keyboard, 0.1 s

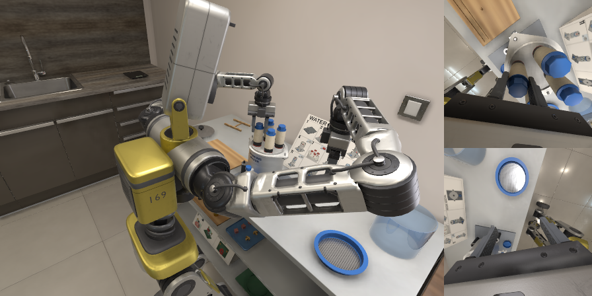R 330 415 582, 0 100 0, -44 0 -90, 88. L 175 488 951, -1 100 0, 99 1 -14, 39. Base. Camera 767, 1 53 85, 100 -3 0

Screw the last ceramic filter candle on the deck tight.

L> e13 x10
